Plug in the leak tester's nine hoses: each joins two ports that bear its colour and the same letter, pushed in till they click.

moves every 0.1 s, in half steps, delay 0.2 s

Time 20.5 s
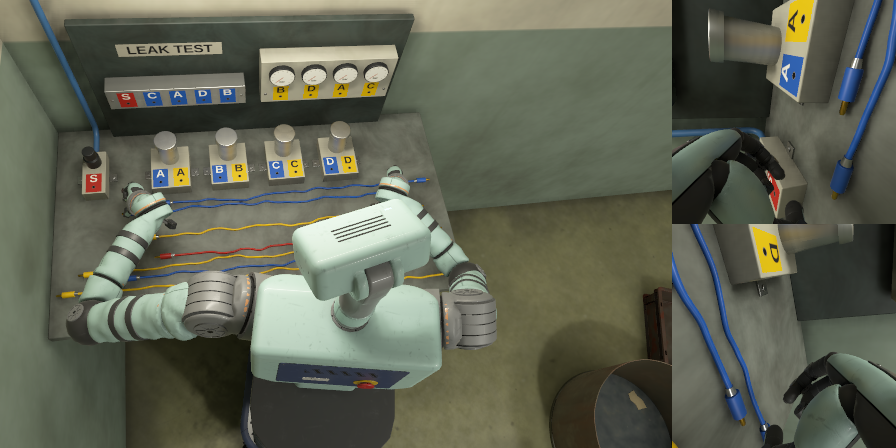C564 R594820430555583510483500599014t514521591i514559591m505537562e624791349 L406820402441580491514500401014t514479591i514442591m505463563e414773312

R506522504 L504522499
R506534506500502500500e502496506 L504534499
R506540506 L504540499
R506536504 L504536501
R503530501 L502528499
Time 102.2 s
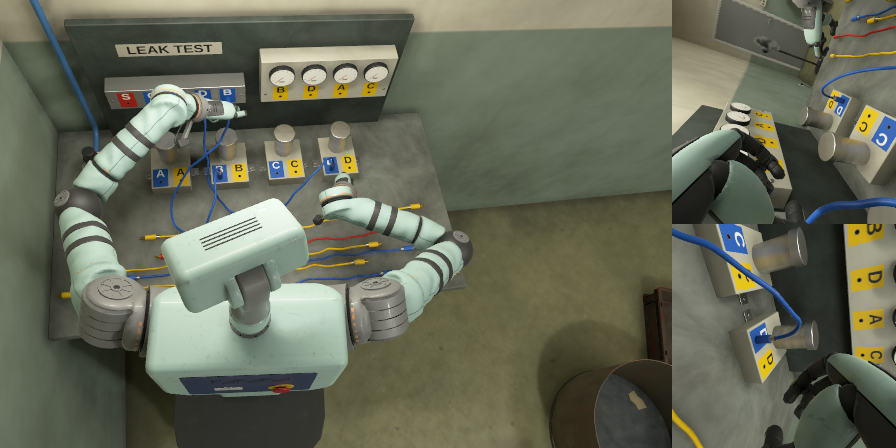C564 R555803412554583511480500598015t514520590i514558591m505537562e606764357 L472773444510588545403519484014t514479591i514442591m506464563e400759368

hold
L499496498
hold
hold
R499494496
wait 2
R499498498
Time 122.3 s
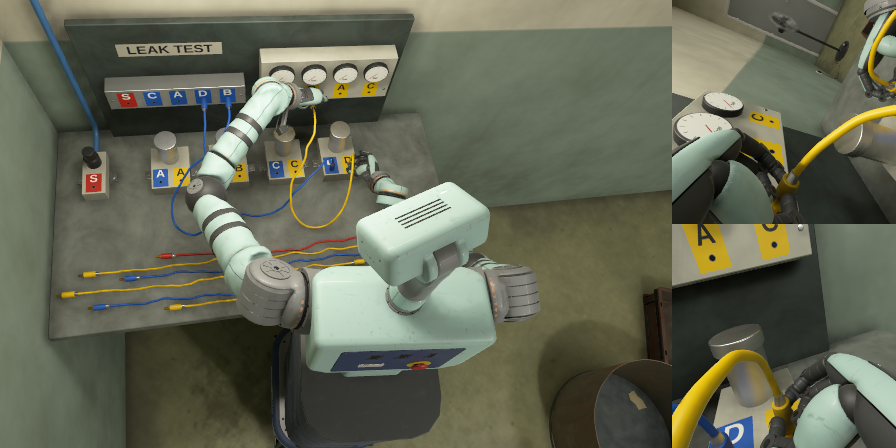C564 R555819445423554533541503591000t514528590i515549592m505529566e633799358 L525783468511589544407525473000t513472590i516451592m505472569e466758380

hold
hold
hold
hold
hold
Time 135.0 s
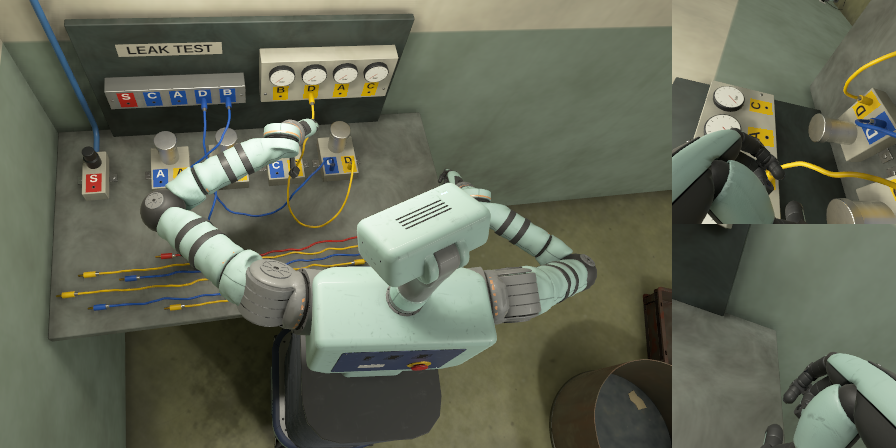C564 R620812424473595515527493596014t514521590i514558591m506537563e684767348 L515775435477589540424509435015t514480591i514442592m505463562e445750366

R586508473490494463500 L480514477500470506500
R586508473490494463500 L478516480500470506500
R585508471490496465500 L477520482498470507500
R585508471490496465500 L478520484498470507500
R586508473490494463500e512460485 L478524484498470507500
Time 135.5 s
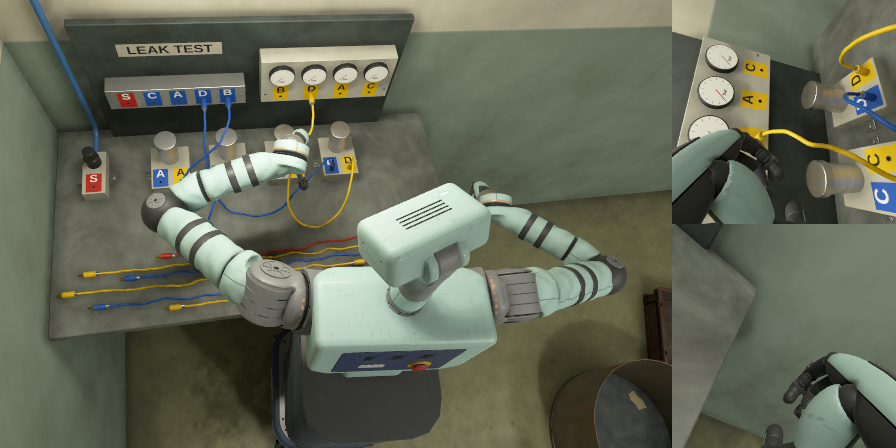C564 R645815417506600505520494598014t514521590i514558591m506537563e691754342 L509779429462587530445505416015t514480591i514442592m505463562e446751365

R584508474490494465500e509464489 L477526487500470506500
R583508472490496465500e508470487 L477528489500470506500
R583510472490496465500 L477528489498472507500
R576508474493496467500 L478524493498474507500
R566508476492496471500 L483522493499478504500
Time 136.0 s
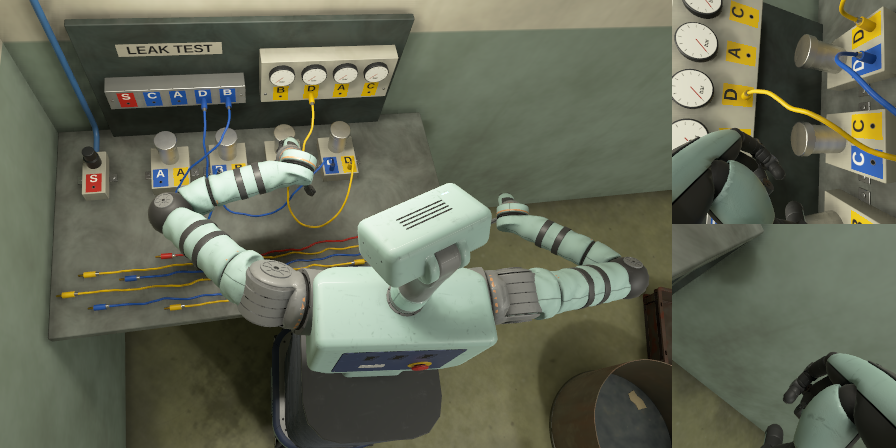C564 R670818409538592497514497599014t514521590i514558591m506537563e695743337 L502786425450585516471501404015t514480591i514442592m505463562e449755367

R549504483495496479500 L487516494499486503500
R534502488497498486500 L490510497501490502500
R515500493497500492500 L495504497501494502500
L497500497
R497496499
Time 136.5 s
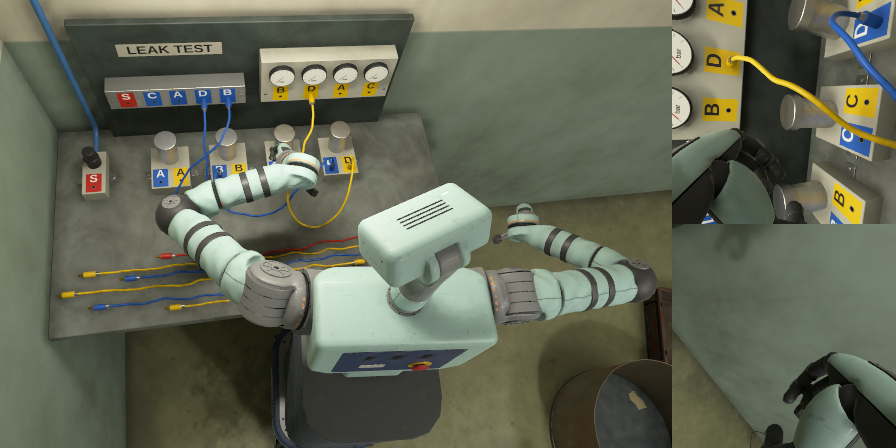C564 R688820404559580494509500600014t514521590i514558591m506537563e695740335 L498792423445583506489500401015t514480591i514442592m505463562e451760367

hold
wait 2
L497498499
R497496497
hold
R497496499
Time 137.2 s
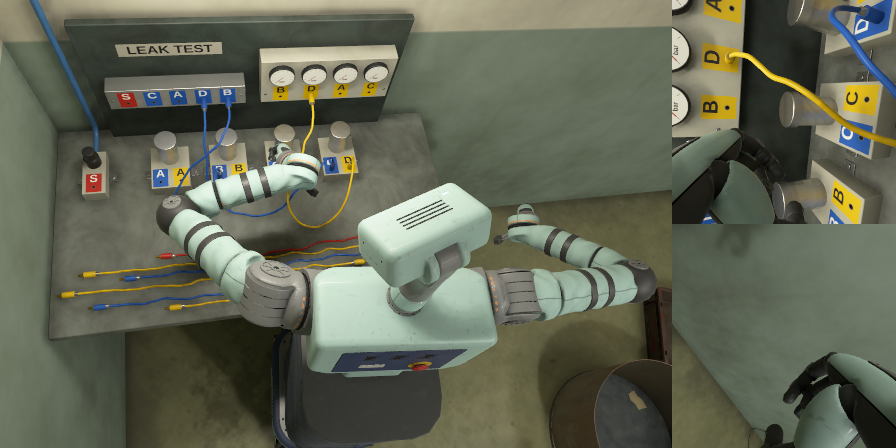C564 R688820404559580494510501600014t514521590i514558591m506537563e695740335 L498793423444583506489500401015t514480591i514442592m505463562e451760367

hold
hold
B498503502
B494512510
L494498496 B487524521
B480535530
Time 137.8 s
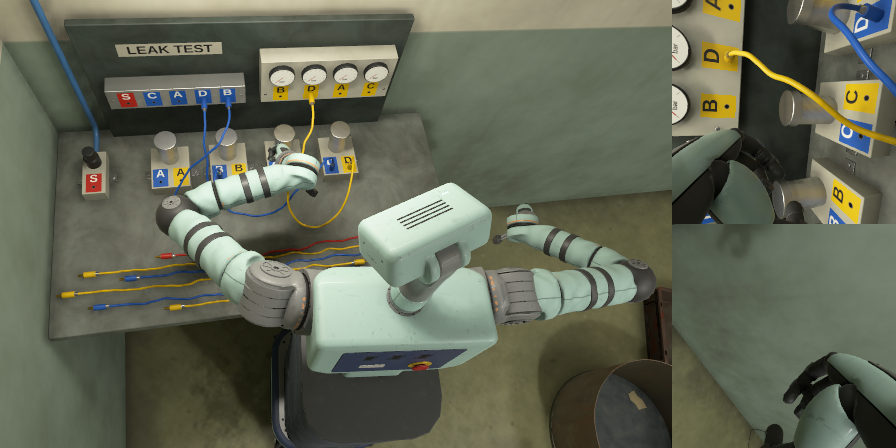C564 R685821405559580494509501600014t514521590i514558591m506537563e693740335 L495792422444583505491499400015t514480591i514442592m505463562e448759365

B475544537
B472550542
B470552544
B471550543
B474545539
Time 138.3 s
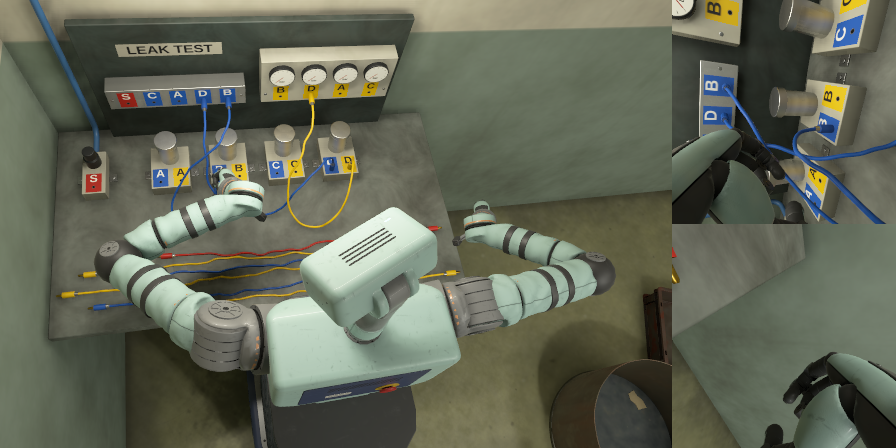C564 R646819405560580503494500600014t514521590i514558591m506537563e666740338 L455793394444583497505500400015t514480591i514442592m505463562e419759332

B478538533
B484528524
B491516514
hold
hold
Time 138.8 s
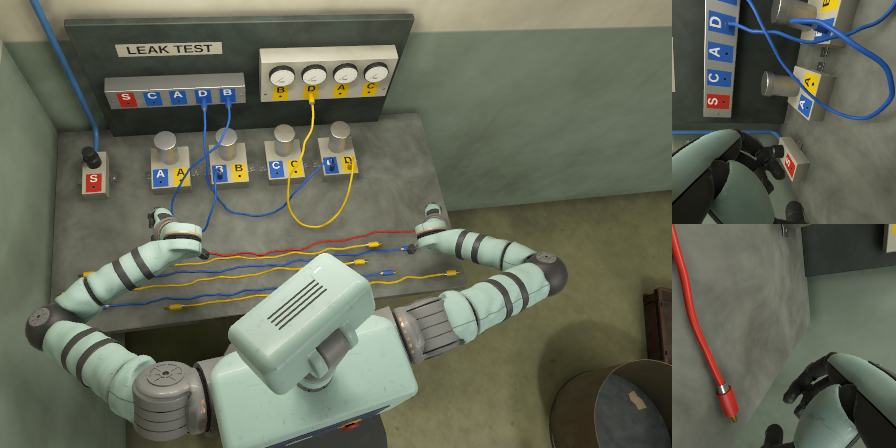C564 R619819401559580510484500599014t514521590i514558591m506537563e646740337 L430793371445583492515500401015t514480591i514442592m505463562e402760307

hold
hold
hold
hold
hold
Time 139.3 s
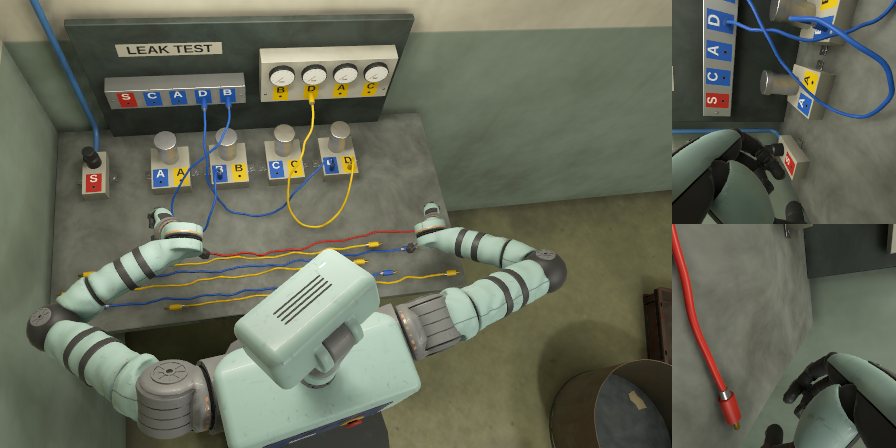C564 R620820403559580509483501599014t514521590i514558591m506537563e645740337 L431793372445583491516499401015t514480591i514442592m505463562e401760305

hold
hold
hold
R500498500 L499514498
L499536496
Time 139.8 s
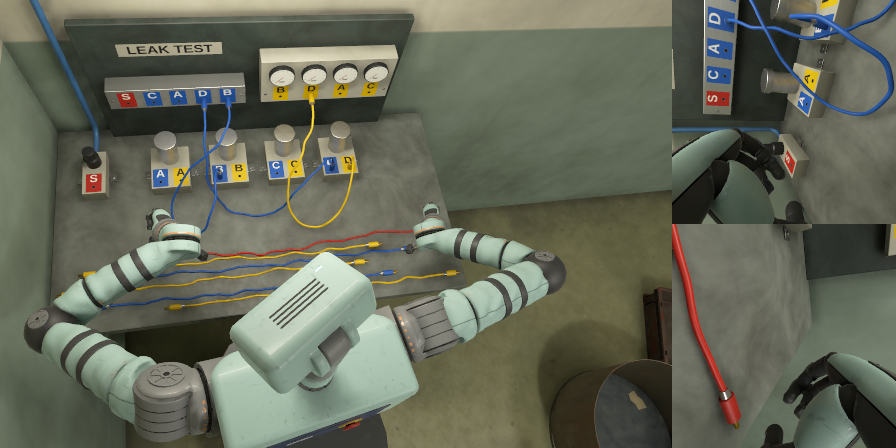C564 R619820403559580509483501599014t514521590i514558591m506537563e645740337 L431793371445583491516500401015t514480591i514442592m505463562e401760305

R498496501 L499558496
R499496503 L499576498
R501498502 L500582500
R501498502500498500500 L500578500502500499500e511524496
R501498502 L502560499
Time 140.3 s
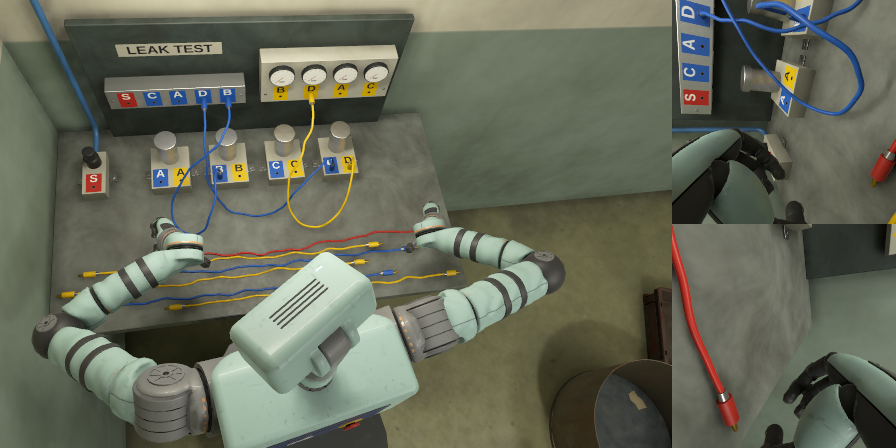C564 R619820403559580509483501599014t514521590i514558591m506537563e645741337 L431808371445583491516499401015t514480591i514442592m505463562e402765303

L501540497
R498496501 L499520498
hold
hold
hold
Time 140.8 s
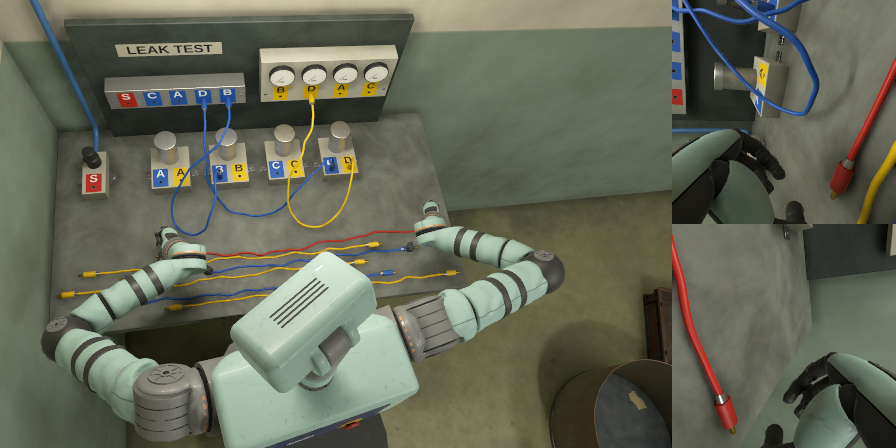C564 R619820404559580510483501598014t514521590i514558591m506537563e645741338 L431820372445583491516500401015t514480591i514442592m505463562e405770302

Le509520489
L501496497e525556468
Le543580454
Le555586452
Le567580456
Le576574462
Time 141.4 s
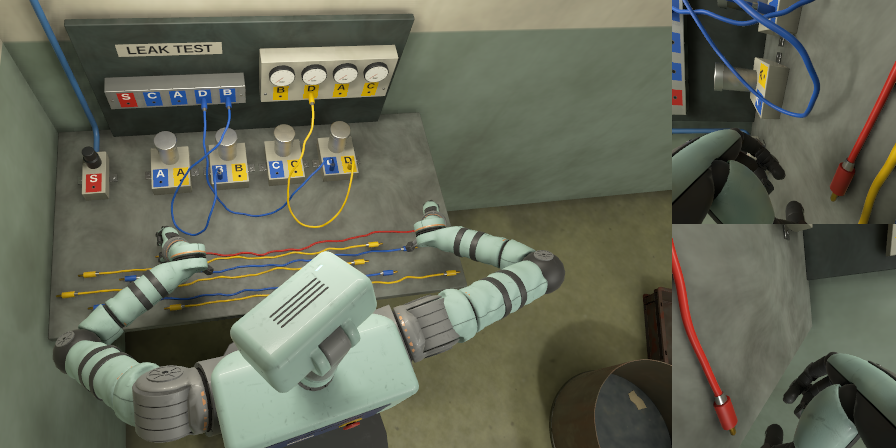C564 R619820404559580510483501598014t514521590i514558591m506537563e645741338 L431820372446583491516500401015t514480591i514442592m505463562e413785294

Le583566465
Le590558472
L499498498e568538483
Le532516494
R499496496
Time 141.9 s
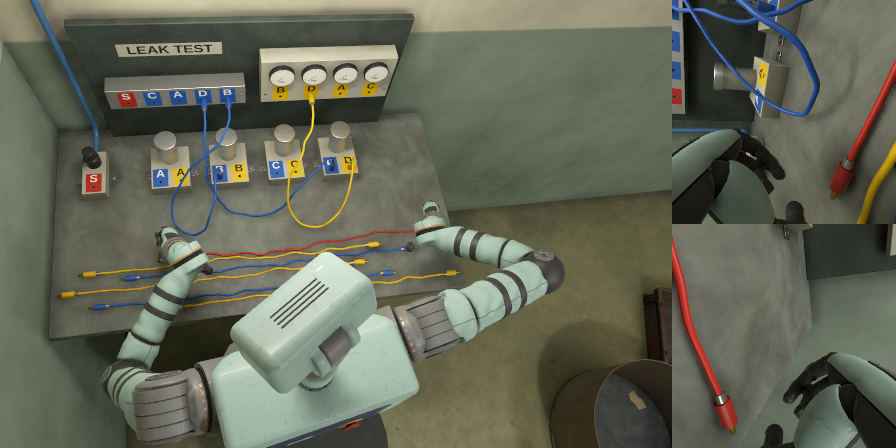C564 R619820404559580510483501598014t514521590i514558591m506537563e644741338 L431820372446583491516500401015t514480591i514442592m505463562e434801285

hold
hold
R500510494 L503510495500502500500
R503524490502500499500 L506522494500504500500
R504534488 L508532493500504500500
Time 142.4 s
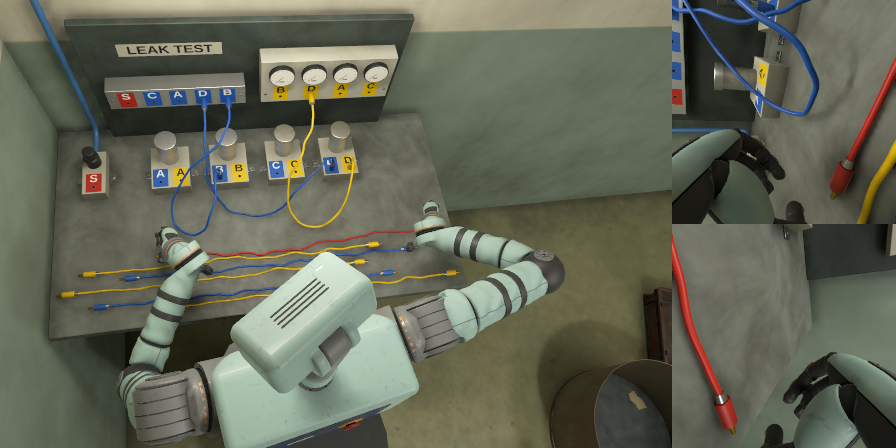C564 R619821404559580510483501598014t514521590i514558591m506537563e644742338 L431820372445583491516500401015t514480591i514442592m505463562e435802285

R504540486 L508538493500506500500
R501538489 L504536494
R499530492 L501532496
R501516489 L499526498
R501504483 L499518498
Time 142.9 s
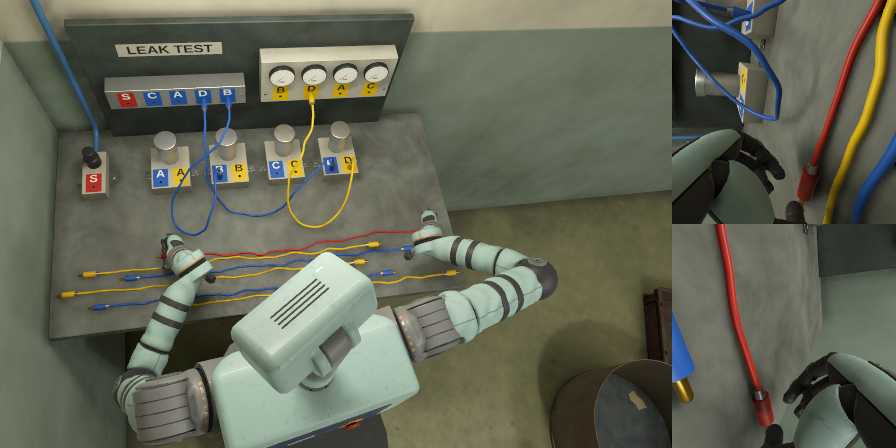C564 R620831402559580510483500598014t514521590i514558591m506537563e644750336 L433830371444583493512500401015t514480591i514442592m505463562e434802282

R501502485 L499508496
R499506492
R499504496
Lt501500501
hold
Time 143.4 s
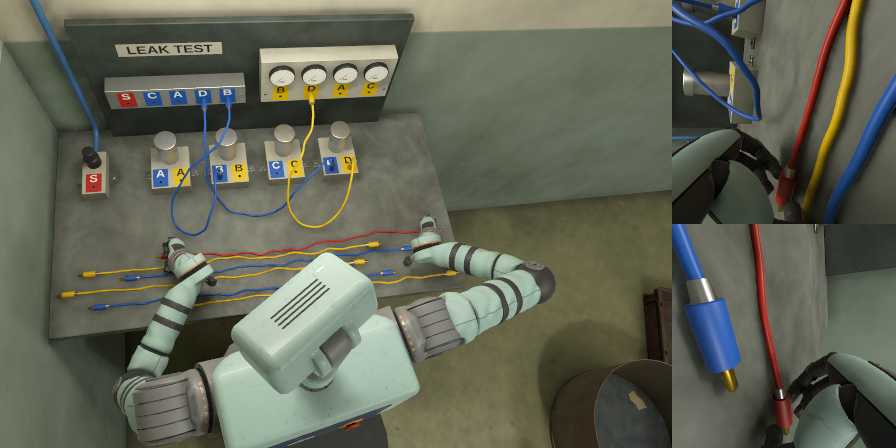C564 R621834399559580511483500598014t514521590i514558591m506537563e644751335 L433834371444583493512500401014t513479590i514442592m505463562e434802281

Lt502500501
R498496501t500502500i500497500 Lt502498501i500503500
R497496503t501505500i501495500 L497502503t502495501i501505500
R496496506 L498504507502502499500i500505500
Ri500495500 L497502505t501496500i500505500
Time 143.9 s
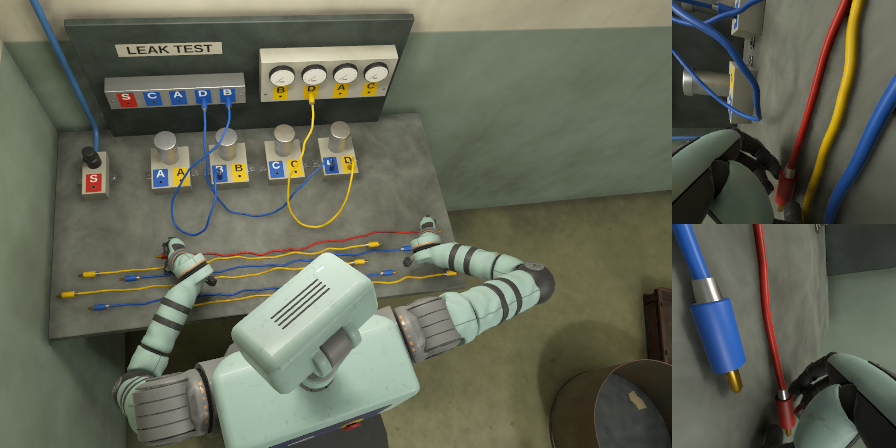C564 R621834399559580511483500598013t514522590i514557591m506537563e644751335 L433834371445583493512500401013t513479590i514443592m505463562e434802282

R498496501i500495500 Lt501498500i500505500
R498496501t500501500 Lt501502500i501505500
Rt500502500i500499500 Li501505500
Rt500504498i501494497m500500499 Li501506500
Rt501512494i502488493m500500497 Lt502500500i500502499
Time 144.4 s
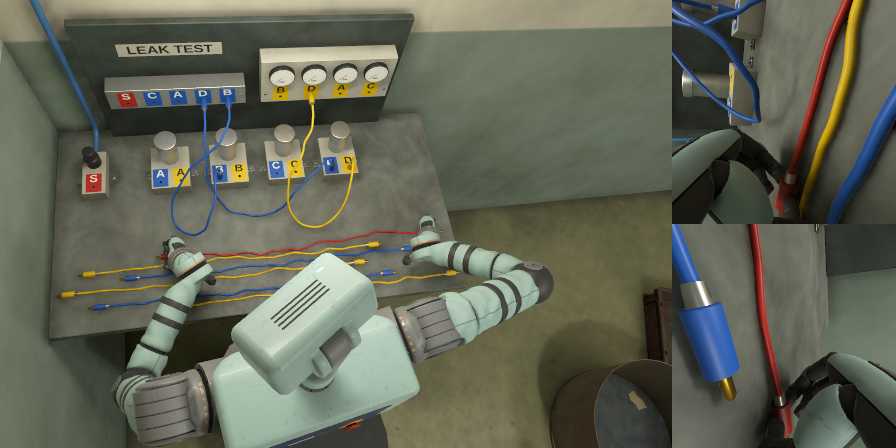C564 R621834400559580510483500598006t515526590i515551592m506537563e643752336 L433834372445583494511500401007t513477590i515450592m505463562e433801282

Rt502517490i504483488 Lt502490497i501508495m500500499
Rt502513493i503487492m500500497 Lt503481492i503515489m500500497
Rt501510495i502489495m500500497 Lt504477488i504519485
Rt501509497i502491496 Li505520485m500500497
Rm500500497 Lt505478487m500500497
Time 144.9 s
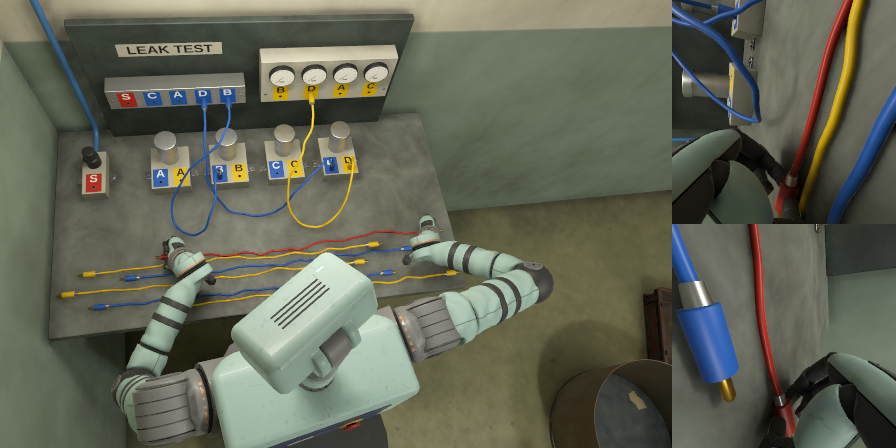C564 R621834400559580511483500598003t515527589i515549591m506537559e643752336 L433834372445583494511500401005t513475590i516453592m505463560e433801282

Lt505478487i505521484
Lt505477486m500500497
R497498499498500501500t501509496i501490495m500500498 Li505522483m500504503
hold
R497498499500500500500t501511494i501488493m500500498 Lm500504504
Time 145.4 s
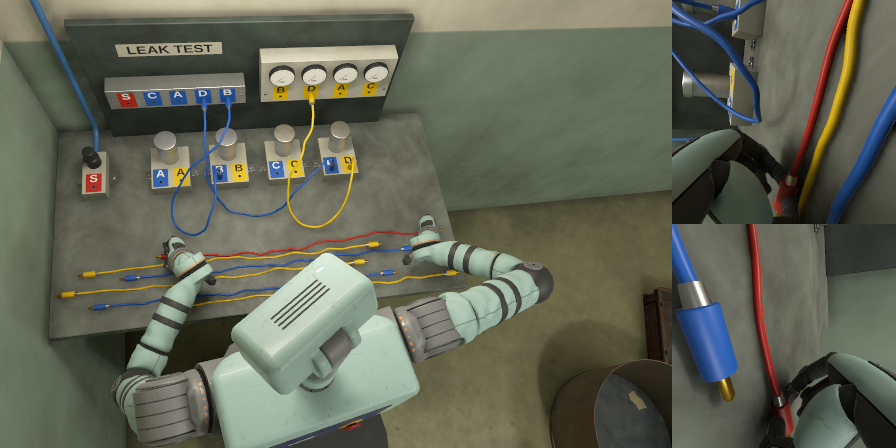C564 R621834400559580510483500598003t515527590i516549591m506537556e643751336 L433834372445583494511500401004t512474591i515452592m505463556e433801282

Rt502514493i502486492m500501498 Lm500503505
Rt502516491i502485490 Lm500503505
Rt502518490i502483489 Lm500503505
Rt502514493i503486492 Lm500503505
Rt501511495i502489494m500500499
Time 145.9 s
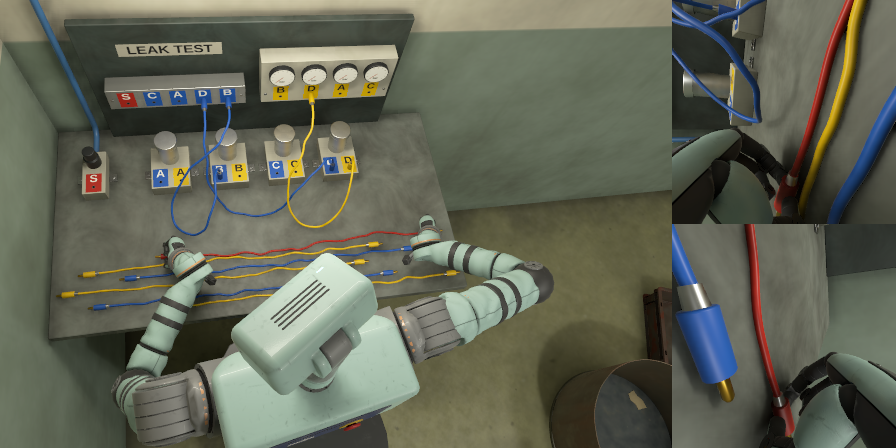C564 R620834400559580510483500598004t515527590i515549591m506538553e643752336 L433834372445583494511500401000t512474591i516453593m505470565e433801282

Rt501509496i502491495
hold
hold
Rt501510495i501490494m499497505
hold
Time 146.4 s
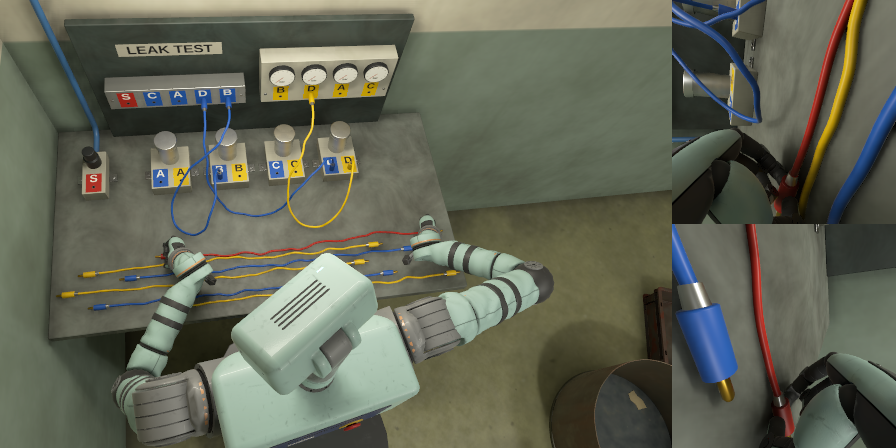C564 R620834400559580510483500598004t515527590i516549591m506538552e643751336 L433834372445583494511501401000t512474591i516452593m505472569e433801282

Rm499497505
Rm500497505
Rm500497505
Rm500497505
Rm500497505
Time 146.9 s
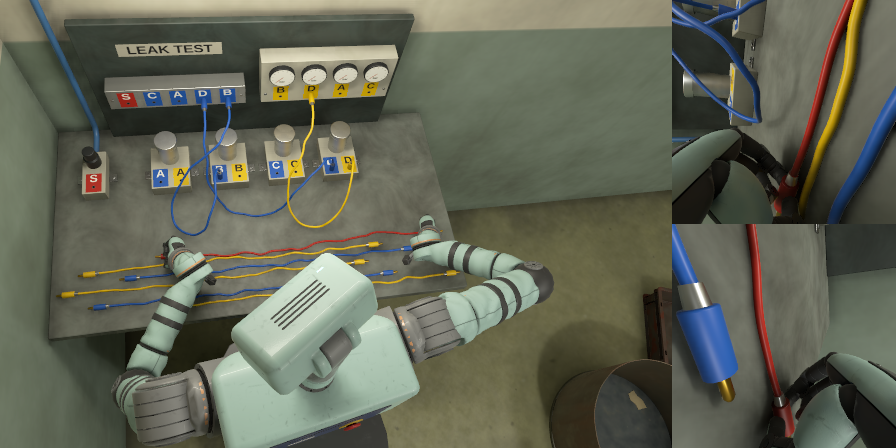C564 R620834400559580510483500598001t515527590i515549591m505532560e643752336 L433834372445583494511501401000t512474591i516452593m505472569e433801282

hold
hold
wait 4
R497480499 L497484499
R496460499 L497464499499498498500e497498505
R490438501500498500500 L499440503503498495500
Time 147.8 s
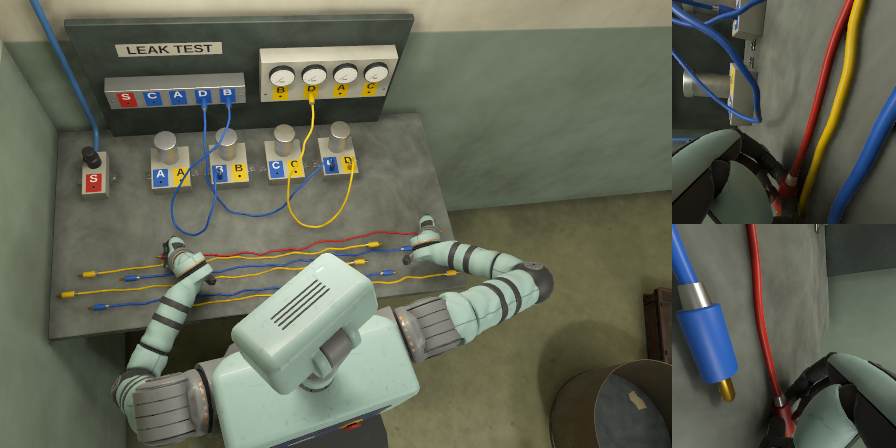C564 R620834400559580510483500598000t515527590i515549591m505529565e644750336 L433834372445583494511500401000t512474591i516452593m505472569e434802282

R478424503501494502500 L500426506506496492500
R452428508503488503500 L503440516511492483500
R426442512504482505500 L503464527515488476500
R411452518504476507500e489500523 L503480533516486473500
R404460522503474509500 L505488534518486473500
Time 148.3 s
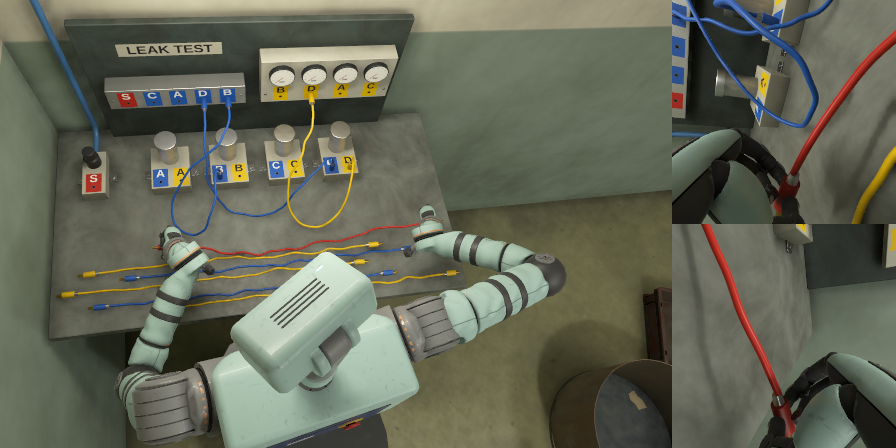C564 R612817402556581515476499597000t515527590i515549591m505529565e645741338 L434820375454589497516505401000t513474591i516453593m505472569e436801287

R401464521503474509500 L505490532518486473500
R403464518505474509500 L504490530518486471500
R403464518505474509500 L504490530518486471500
R403464518505474509500 L506490530518486473500e504498511
R403464520505474509500 L504492530520486472500
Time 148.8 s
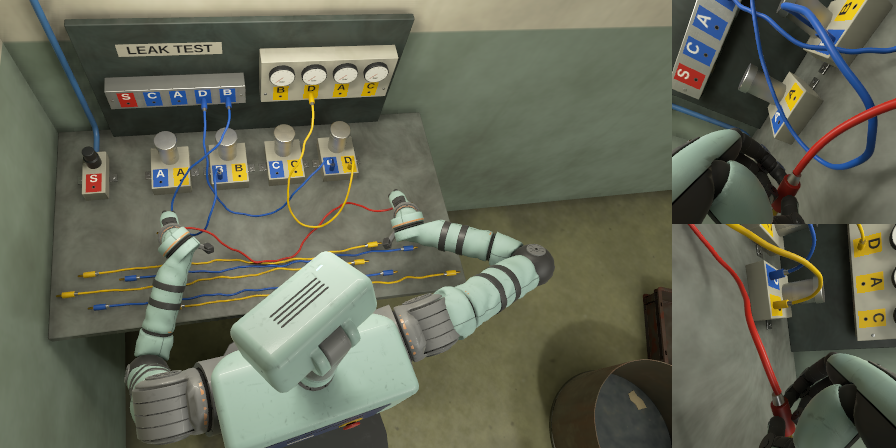C564 R586808409544584530454493588000t515527590i515549591m505529565e639747345 L436817385479598507532514406000t513473590i516453593m505472569e440801291

R403464520504474507500 L502492531520486472500
R403464520504474507500 L504492530518488471500
R405464519505474509500e460514543 L506492530518488471500e498494511
R405464519503474509500 L506492530518486473500e486492509
R403464520503474509500 L504494530518486473500e495494510
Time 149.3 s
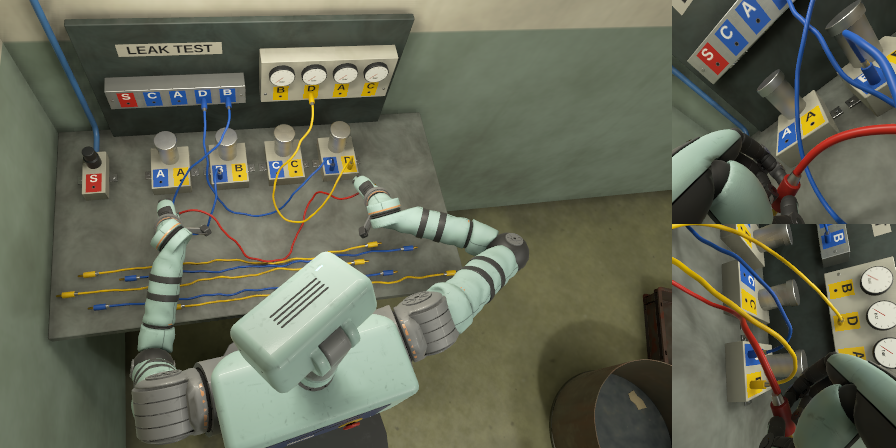C564 R559799415530585543435486574000t515527590i515549591m505529565e629753356 L438816395504597523548518414000t512473590i516453593m505472569e441801294

R403464518505474509500 L504494530518486471500e506498511
R405464519505474509500 L506492530518486471500e501496510
R406464521505474509500 L506492530518486473500e492494509
R406464521505474509500 L506494530518486473500e497494510
R405464519503474509500 L506494530519486470500e501496510
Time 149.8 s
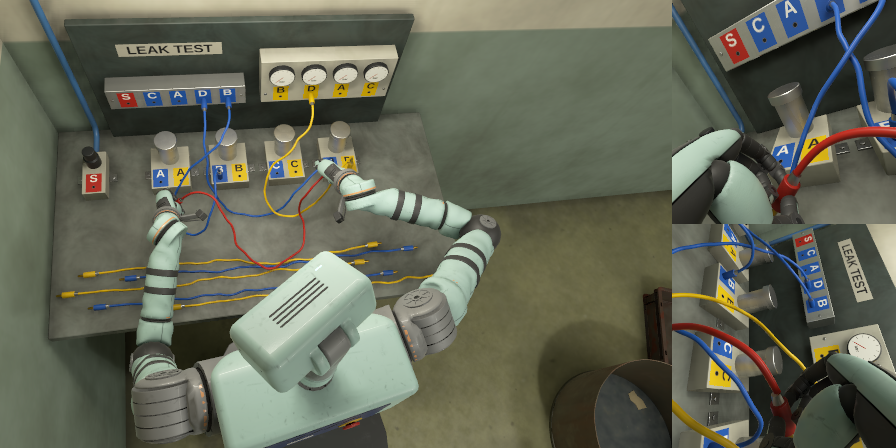C564 R532790422512585551420478556000t515527590i515549591m505529565e615756368 L441814404525588540564516425000t512473590i516453593m505472569e440799297

R405464519503474509500 L506492530519486470500e499494511
R406464521505476509500 L508494529518486473500e504496513
R406464521505476509500 L508494529518486473500e507496515
R406466521505474509500 L508494529518486471500e503494516
R408466521505474509500 L508494529518488473500e504492518
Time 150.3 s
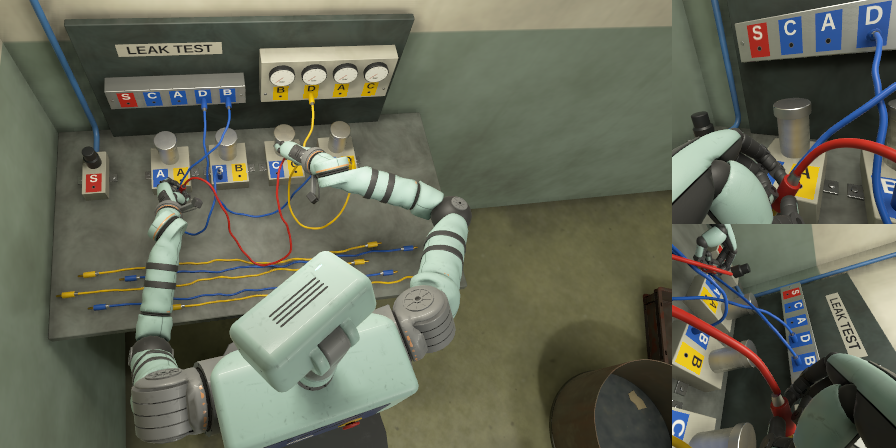C564 R504780428492584554411470534000t515527590i515549591m505529565e597753377 L443813414540571558577509437000t512473590i516453593m505472569e441798300

R416468520503478509500 L507496527517488475500e504492518
R428470518503480508500 L506496523514488478500e504492518
R447478512504484505500 L506494517509492484500e503494514
R467484507504490505500 L506494511507496489500e502494512
R484490503 L503496503504498494500e500496506
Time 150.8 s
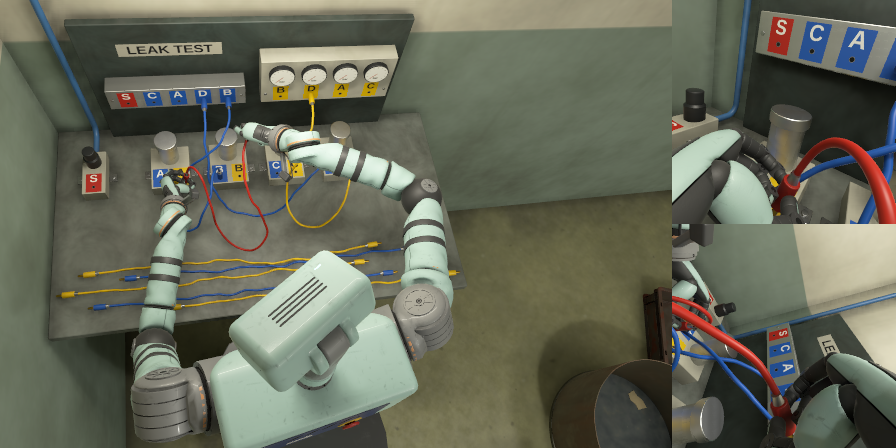C564 R481772434475581553408463513000t515527590i515549591m505529565e581746382 L445812423547551572584499446000t512473590i516453593m505472569e442796304

hold
hold
L501496497
hold
hold
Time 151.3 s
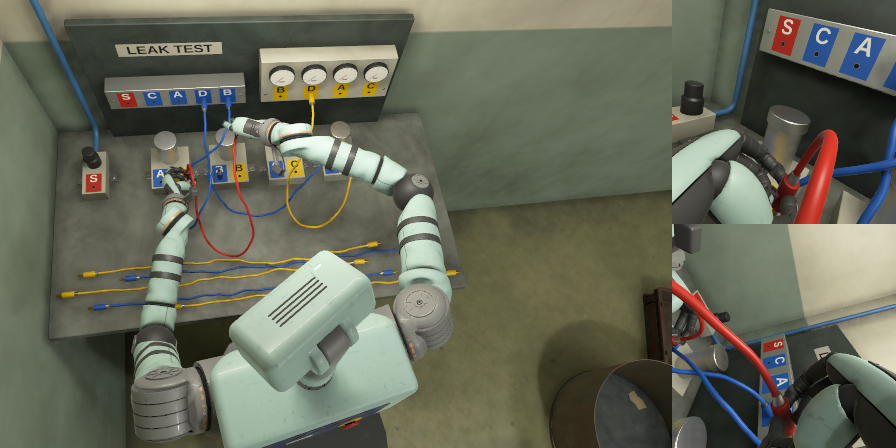C564 R477771435472580554408461510000t515527590i515549591m505529565e579746382 L445811424548547574585497447000t512473590i516453593m505472569e442796305

R503498497
R504498494
hold
hold
hold
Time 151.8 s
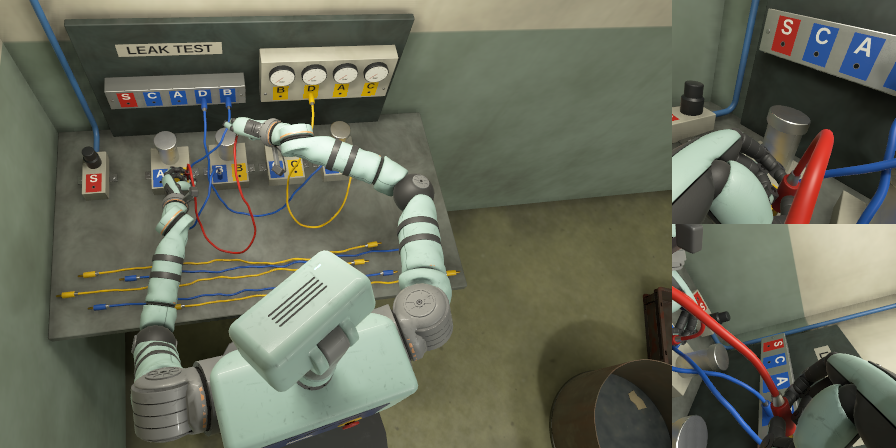C564 R478772434472580554408461510000t515527590i515549591m505529565e580746382 L445811424548547574585497447000t512473590i516453593m505472569e442796305

B502502503
B508509514
B518520531
B527530547
B533537558
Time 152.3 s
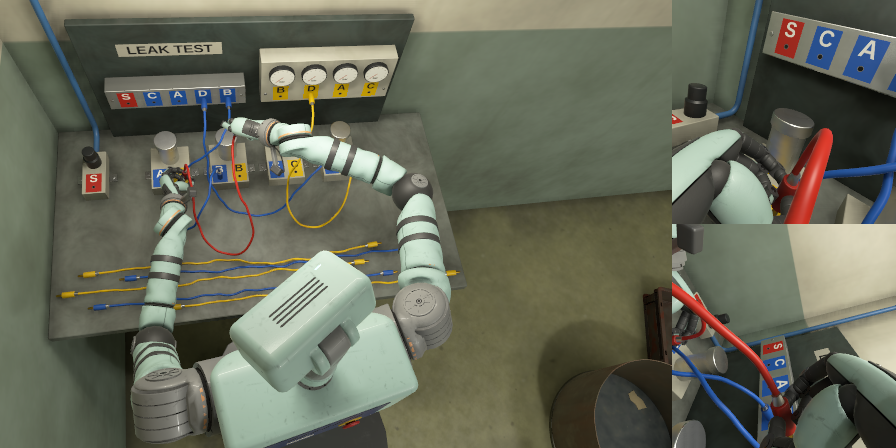C564 R472771434470579553409460508000t515527590i515549591m505529565e569746387 L440810422545548576587498450000t512473590i516453593m505472569e435796303

B535539561
R497498499499500498500 B534537558
B528531548
R518488490501500502500 B519521532
R518488492 B508509515
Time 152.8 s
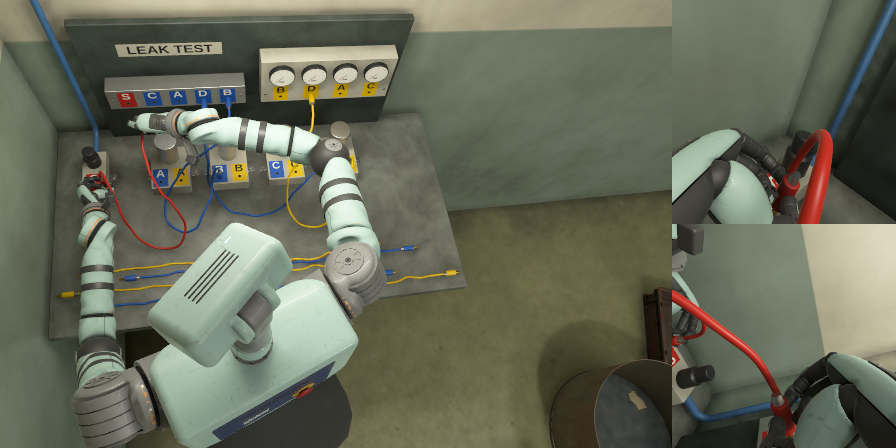C564 R412773430461581545408462488000t515527590i515549591m505529565e522746404 L383813412529547583595496469000t512473590i516453593m505472569e408796294

hold
hold
hold
hold
hold
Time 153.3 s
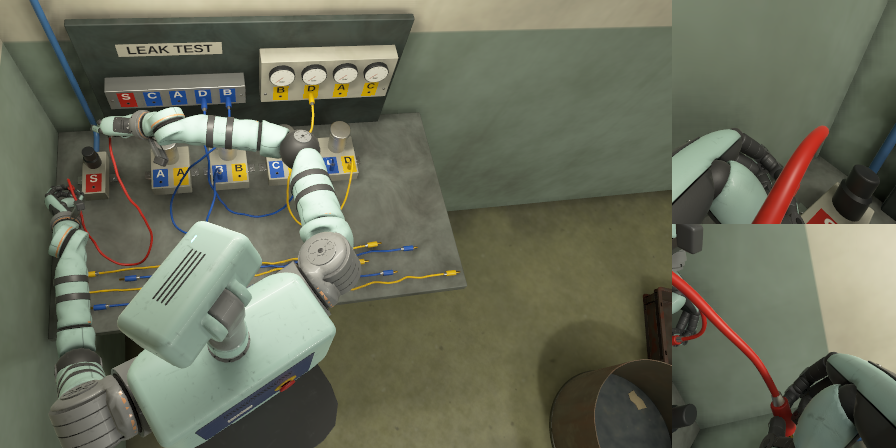C564 R405771426458580543409461484000t515527590i515549591m505529565e515746405 L376811407525547585596498473000t512473590i516453593m505472569e405796292

hold
R503494495
hold
hold
hold
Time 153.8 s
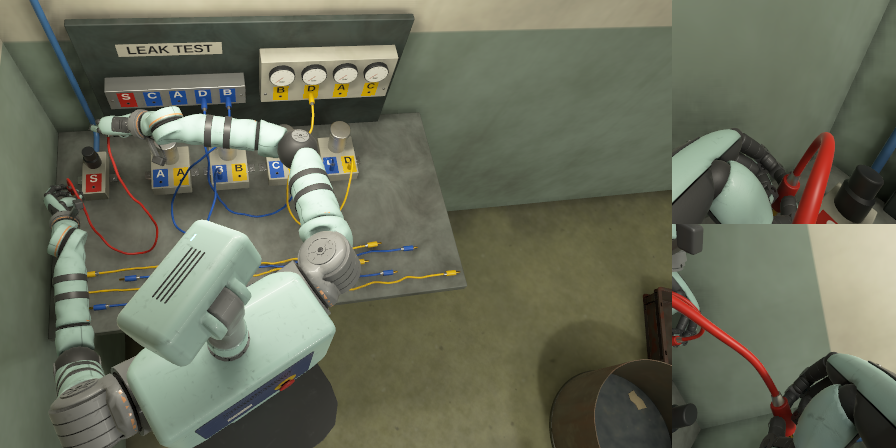C564 R402772427459580543409462484000t515527590i515549591m505529565e515746405 L374812407525547585596497473000t512473590i516453593m505472569e405796292

R499504509 L500498506
R497510522 L498498511e488488515
R497516535 L498496518e484484520
R498520543 L499496522e487482525
R500522544 L499494523498500501500
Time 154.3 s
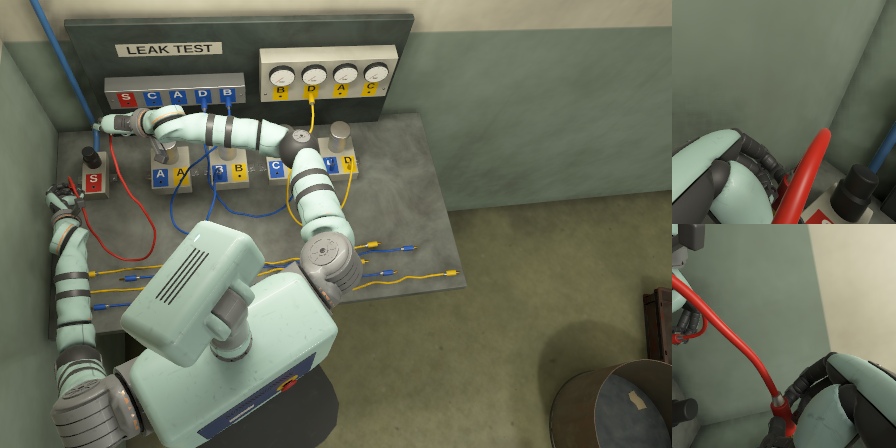C564 R403773429458580543409461484000t515527590i515549591m505529565e515745405 L375811409525547585596497473000t512473590i516453593m505472569e404795293

R500520542 L499494522
R499514534 L501494516
R501510523 L500496513
R501502510
R502498499500502500500
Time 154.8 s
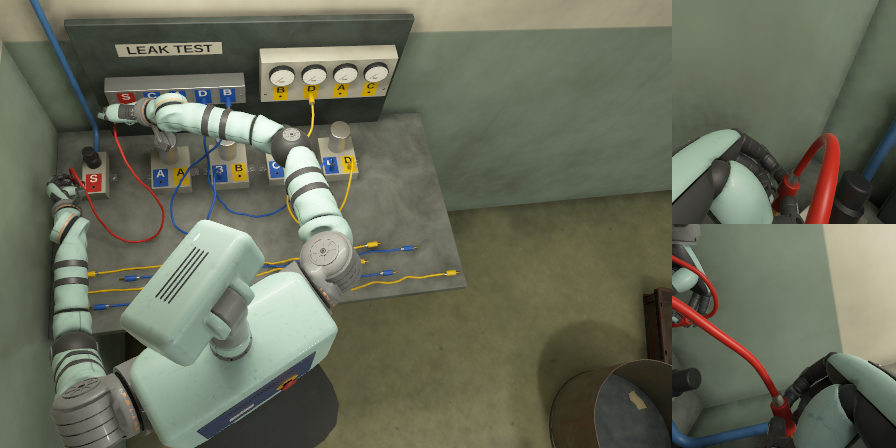C564 R402779441458580543409461484000t515527590i515549591m505529565e510743405 L374811415525548584596497473000t512473590i516453593m505472569e403791299

hold
hold
hold
hold
R515502499500498500500 L516502499505500496500
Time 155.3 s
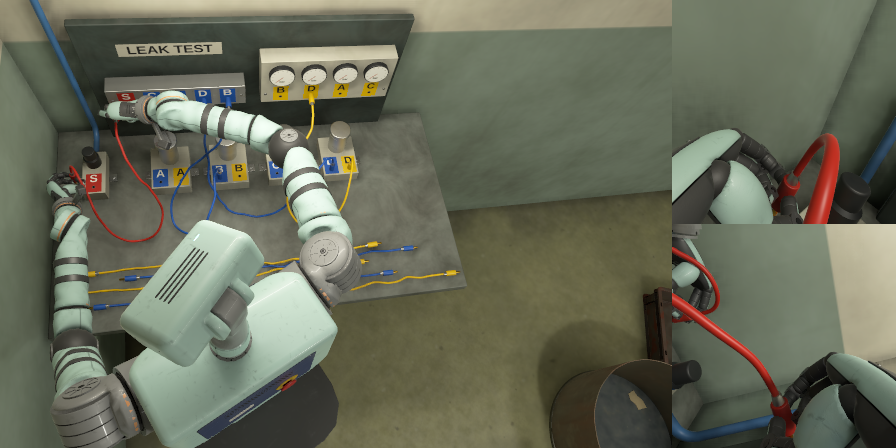C564 R402780443459580543409461485000t515527590i515549591m505529565e509744404 L374811416525548584596497473000t512473590i516453593m505472569e403791300

R527508504499496498500 L532510500508498493500
R532508508497496499500 L539516502510496492500
R529506511 L539518502512498492500
R517504513499498498500 L525518500
R504500513 L510516499
